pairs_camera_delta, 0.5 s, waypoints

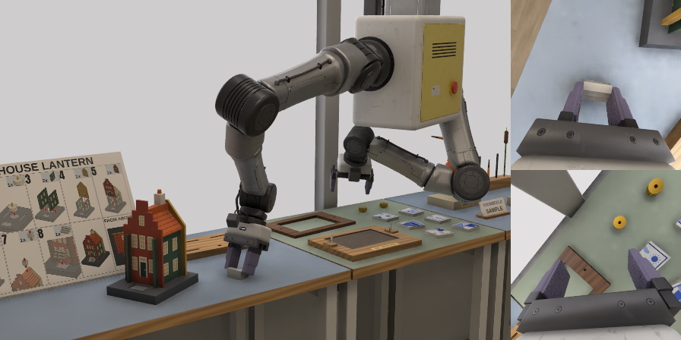R 283 49 2250, -7 77 63, 100 8 1, 94. L -36 226 1747, -24 96 -16, -81 -11 58, 40. Base. Camera 582, 0 -98 -19

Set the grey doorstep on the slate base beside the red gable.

R: position x=+0 y=+0 z=+0 | L: position x=-4 y=-27 z=-15 rotation rx=-0.1 ry=+7.2 rz=-2.1 grip=-40 | base forward=+0 left=+0 turn_left=+0.0
